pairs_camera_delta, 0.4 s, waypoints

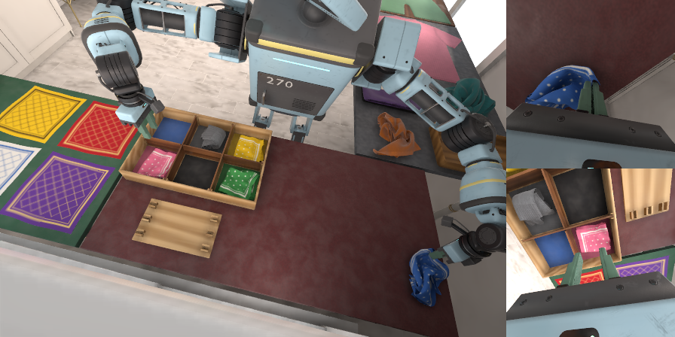R -319 -119 703, -4 53 85, -24 82 -52, 32. L 606 287 756, -12 52 84, 93 -24 29, 2. Base. Camera 793, 9 -51 -86

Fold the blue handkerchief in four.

R: position x=+41 y=+15 z=-3 rotation rx=-1.3 ry=+4.0 rz=-1.9 | L: position x=-16 y=-34 z=-56 rotation rx=-0.5 ry=+3.9 rz=+5.4 grip=-1 | base forward=+0 left=+0 turn_left=+0.0
